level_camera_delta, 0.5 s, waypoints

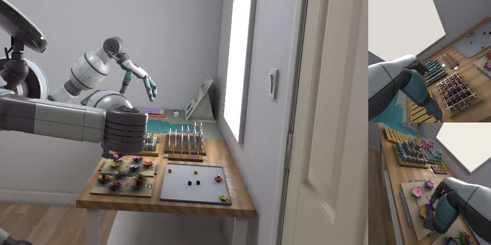R -228 490 1785, 0 100 0, 73 0 68, 12, tips 24 34 133, 26 79 135, 8 54 88. L -199 296 2175, 0 100 0, -100 0 2, 119, tips 21 14 152, 30 -130 154, 6 -130 154. Camera 538, 1 18 98, 100 -7 0

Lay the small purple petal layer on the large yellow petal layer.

R500504500500498500498t500500500i500498499m500500500 L500500500
